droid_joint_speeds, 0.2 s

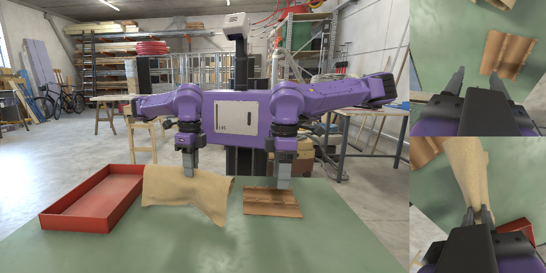R joints 95 18 97 83 -44 -123 19, 518 -22 130, 0 0 -100, 100 -1 0, 19. L joints 123 53 65 107 -39 -105 7, 484 232 131, 0 0 -100, -96 -26 0, 60. Torso joints 642. Base. Camera 1081 276 404, -88 -39 -26, -40 92 -2

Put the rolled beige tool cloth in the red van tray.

[0.26, 0.09, -0.16, 0.02, 0.21, 0.06, 0.59, 0.89, 0.00, 0.00, 0.00, 0.00, 0.00, 0.00, 0.00, 0.36, -0.001, 0.000, 0.000, 0.00]
